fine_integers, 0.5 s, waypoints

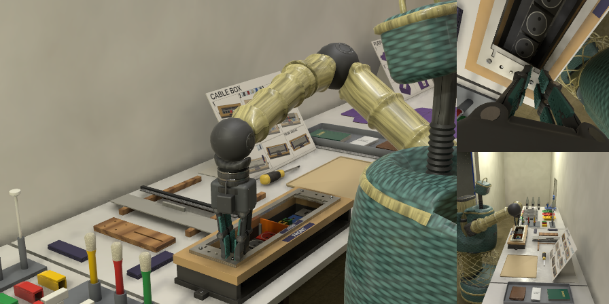R 368 219 100, 0 0 -100, -88 -48 0, 17. Base. Camera -621 964 698, 77 -57 -30, -60 -80 -2
36785,21918,10028,27033,-15955,-41,1702,0,0,0

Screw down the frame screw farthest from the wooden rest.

37226,22838,9828,31386,-119,-41,1706,51,6,-6
